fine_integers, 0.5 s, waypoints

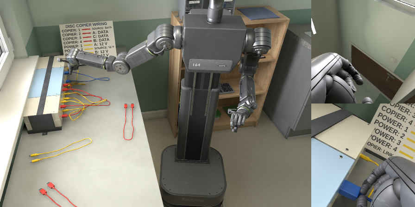R -168 -797 879, 7 -28 -96, -98 -22 -1, 0, tips 13 31 91, 16 44 92, 6 38 53, -9 36 47, -18 35 43. L 335 106 933, 83 -27 -49, -37 40 -84, 13, tips 14 -22 91, 14 -57 91, 5 -37 62, -9 -34 56, -18 -33 50. Base. Camera 1250 -181 1783, -79 -5 -62, -7 100 1
-16841,-79726,87903,22995,-18484,3451,0,1268,3136,9065,1585,4381,9193,560,3784,5313,-886,3610,4724,-1847,3498,4310,33465,10614,93322,-10603,19774,-9457,1262,1409,-2169,9061,1420,-5729,9147,520,-3653,6220,-862,-3394,5570,-1802,-3291,5041,0,0,0

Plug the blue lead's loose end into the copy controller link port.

-16913,-79350,88441,23005,-18514,3442,1712,1475,1852,9168,1424,5829,9162,562,3706,6230,-883,3382,5489,-1788,3337,4822,33537,10487,93309,-10607,19782,-9451,1316,1414,-2088,9033,1370,-5747,9130,514,-3699,6159,-864,-3396,5582,-1780,-3291,5041,7,-36,7
